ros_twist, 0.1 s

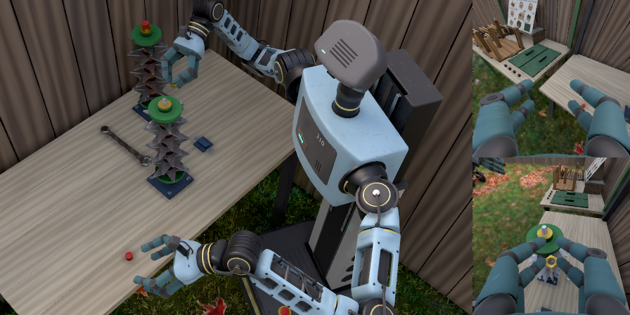R 400 -318 388, 64 57 -51, 66 -75 0, 14, tips 19 -15 131, 19 15 131, -19 16 131, -19 -16 131. L 605 217 400, 78 -38 -50, -44 -90 0, 54, tips 19 35 131, 19 -35 131, -19 -35 131, -19 35 131. Base. Camera 656 730 1429, -25 -56 -79, -94 34 5

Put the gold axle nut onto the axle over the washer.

right_twist: {linear: {x: 0.027, y: 0.055, z: 0.054}, angular: {x: 0.02, y: 0.01, z: 0.09}}
right_gripper: {position: 0.015}
right_thumb: {thumb_x: 0.000, thumb_y: 0.000, thumb_z: 0.000}
right_index: {index_x: 0.000, index_y: 0.000, index_z: 0.000}
right_middle: {middle_x: 0.000, middle_y: 0.000, middle_z: 0.000}
right_ring: {ring_x: 0.000, ring_y: 0.000, ring_z: 0.000}
left_twist: {linear: {x: 0.000, y: 0.000, z: 0.000}, angular: {x: 0.00, y: 0.00, z: 0.00}}
left_gripper: {position: 0.054}
left_thumb: {thumb_x: 0.000, thumb_y: 0.000, thumb_z: 0.000}
left_index: {index_x: 0.000, index_y: 0.000, index_z: 0.000}
left_middle: {middle_x: 0.000, middle_y: 0.000, middle_z: 0.000}
left_ring: {ring_x: 0.000, ring_y: 0.000, ring_z: 0.000}
cmd_vel: {linear: {x: 0.000, y: 0.000}, angular: {z: 0.00}}
